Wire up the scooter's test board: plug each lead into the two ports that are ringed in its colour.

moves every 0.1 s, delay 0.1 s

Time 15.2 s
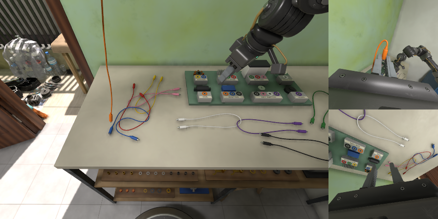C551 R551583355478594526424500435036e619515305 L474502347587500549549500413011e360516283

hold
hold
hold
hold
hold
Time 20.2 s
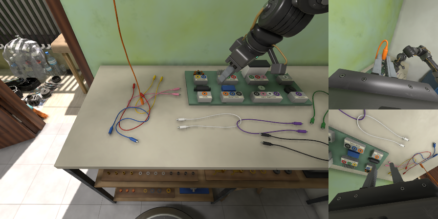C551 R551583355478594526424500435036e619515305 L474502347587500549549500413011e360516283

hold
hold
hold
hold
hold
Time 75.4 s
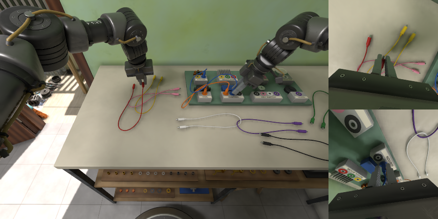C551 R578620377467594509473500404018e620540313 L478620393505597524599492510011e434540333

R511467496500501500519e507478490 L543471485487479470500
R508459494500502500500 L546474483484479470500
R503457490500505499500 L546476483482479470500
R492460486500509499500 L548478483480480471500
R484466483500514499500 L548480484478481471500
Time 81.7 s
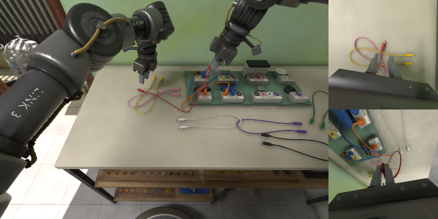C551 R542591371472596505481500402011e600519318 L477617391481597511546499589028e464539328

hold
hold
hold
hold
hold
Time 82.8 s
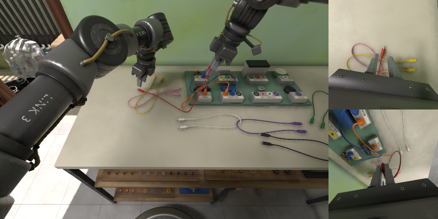C551 R542591371472596505481500402011e600519318 L474623393478597512549500587028e465544328

L488531507
L491527506
L495519504
L497513501
hold
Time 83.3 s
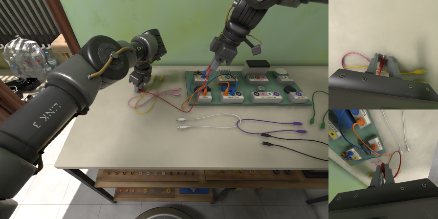C551 R542591371472596505481500402011e600519318 L469635396478597513551500586028e464554329

hold
hold
L499502500500501500473
hold
hold
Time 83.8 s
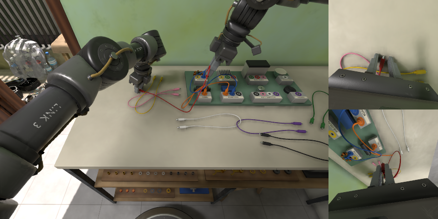C550 R542591371472596505481500402011e600519318 L469635396478597513551500586027e463554329

hold
hold
hold
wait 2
R505500501 L499494501
R511501503500501500500 L500484500
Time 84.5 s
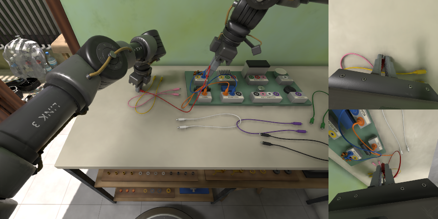C550 R542591371472596505481500402011e600519318 L469635396478597513552500586011e463554329

R521503509500504500500 L507466498500499498500
R528504515500507500500 L517454494499498493500
R533505520501510500500 L531453488497496484500
R533506524501512500500 L543462484495495474500
R532508526501514500500 L551471482493494468500
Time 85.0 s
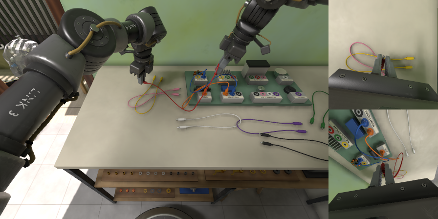C550 R553593376473596508472500404011e603520317 L476619393489599511549495587011e459542330

R532509527501515500500 L555475481492494465500
R531510527501515501500 L557479481491494465500
R532510527501515501500 L559481480490494465500
R530511527501514501500 L560484480489494465500
R529512527501514501500 L559486480488495465500e470534504
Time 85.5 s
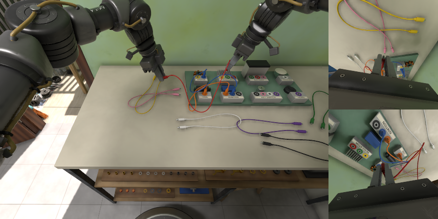C551 R569597389474595515451500413011e605525318 L502608384541591499534485593011e441538332

R528513528502514502500 L558488481487495465500
R529515528502514502500 L559489481486496465500
R529518527502513502500 L560491480485497466500
R527521525501512501500e484519511 L558493481485497467500
R522524522501509501500e482521511 L553496484486498470500
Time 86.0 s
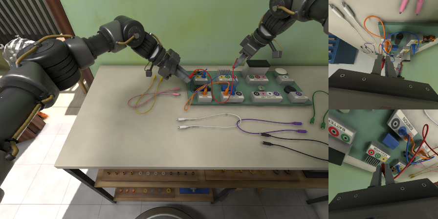C551 R582604401475594522433500426011e601532322 L530602375582556487522491597011e432557333

R517524518e482520510 L546498486488499474500
R511521511e487518507 L535500490491499482500
R506515505e493513504 L524501493495499490500
L512501496
hold
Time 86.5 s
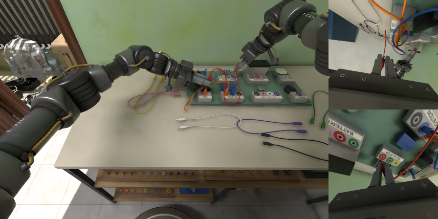C551 R588613407476594524429500430011e594541326 L547602370595526482518500598011e439575331

L500500499
hold
R500500500
hold
hold
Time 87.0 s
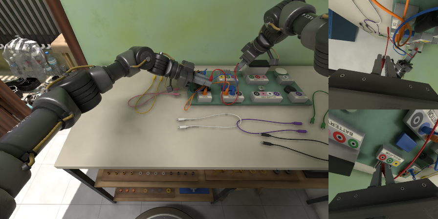C551 R588613407476594524429500430011e594541326 L547602369595526482518500598011e440576330

hold
hold
L500500500
R500500499
R500504498
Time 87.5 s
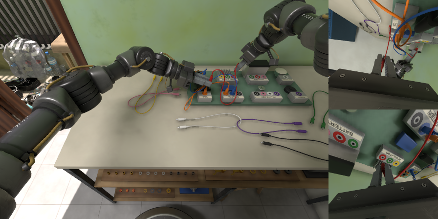C551 R588614407476594524429500430011e594542326 L547602369595526482518500598011e440576330

R500508497
R500511498
R500510499
R500510499
R500509499
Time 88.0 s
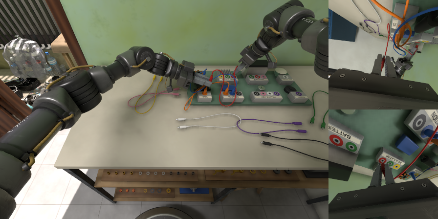C551 R588617407476594525429500430011e596543326 L547602369595526482518500598011e440576330

R501509499
R502511499
R502516498
R502520498
R501515499
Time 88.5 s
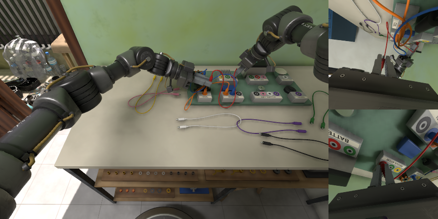C550 R589621407476594525429501430011e597546326 L547602370595526482518500598011e440576331

hold
R500513500
R499513501
R499509501
R499505500
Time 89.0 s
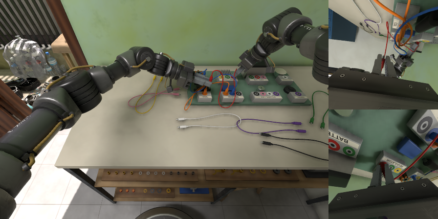C550 R589621407475593526429500430011e598547327 L547602370595526482518500598011e441576331

hold
R500504500
hold
hold
hold
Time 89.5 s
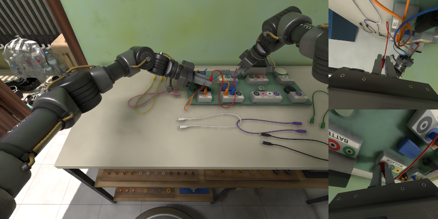C550 R589621407476594525429500430011e597546326 L547602370595526482518500598011e440576331

R499502500499500499510
R499501500499500499508
hold
R501498499
R503490497
R505480494
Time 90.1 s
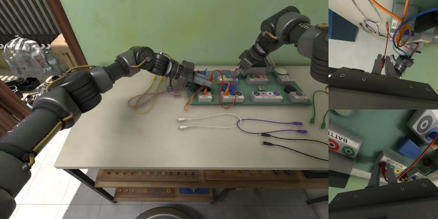C551 R588621406476594524429500430019e596546326 L547602369595526482518500598011e440576330

R507463488
R505451480500501501518
R493452466
R477461453500502500500
R463471445500502500500
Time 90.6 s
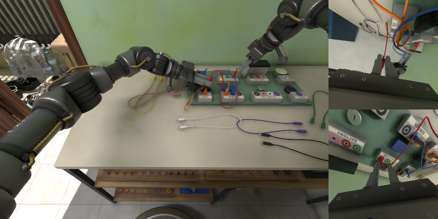C551 R590605399476594525428500431032e607534319 L547602369595526482518500598011e440576330

R456477442500503500500e534486473
R451482441499503500500e522488480
R448486441499503500500e512489487
R448490447499503501500e503492495
R451494455499503501500
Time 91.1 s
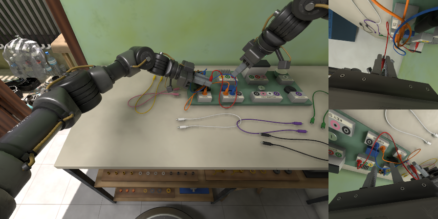C551 R570594373478594526425501434037e623528307 L547602369595526482518500598011e440576331

R461500470
R472504484499501500500
R484504495
R493503499
hold
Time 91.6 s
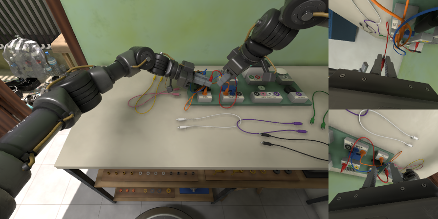C551 R554594361479594527423501437037e619526309 L547602369595526482518500598011e441576330

hold
hold
R499500506499493499492
R498501511498483497500
R495503516497469496500
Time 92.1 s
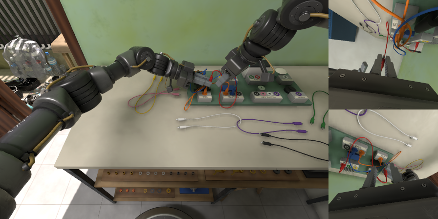C551 R553594361478594526424500435037e619526310 L547602369595526482518500598011e440576331

R493504516497460495500e477495513
R489506514498457497500e472494515
R486507511499461498500
R484508507499475499500
R486507505500489500496
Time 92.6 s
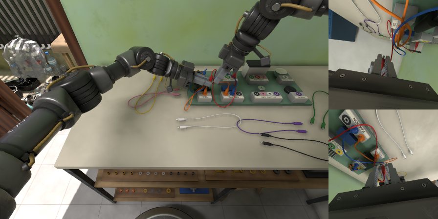C551 R550596368474596508472500404029e608524316 L547602369595526482518500598011e440576330

R492505502500498500500
R497502500
hold
R500500500500500500475
hold
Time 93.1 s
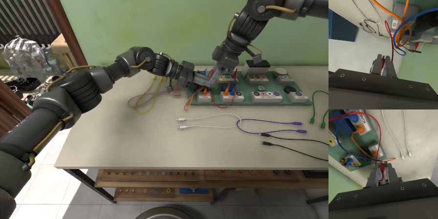C551 R546598369473596505481500402025e604525319 L547602369595526482518500598011e440576330

R499500499
hold
hold
hold
L500500501500500500514
hold
